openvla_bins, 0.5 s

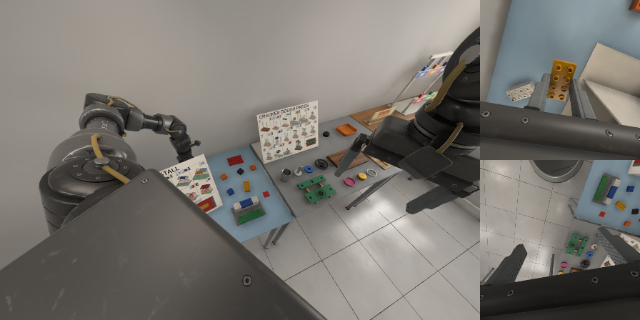R 247 49 294, 0 64 77, -78 -48 40, 110. L -273 46 894, 0 64 77, 61 61 -51, 31. Base. Camera 806, 0 -64 -77

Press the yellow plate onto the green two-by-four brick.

128 128 128 128 128 128 255 221 110 128 128 138 139 38 128 128 128
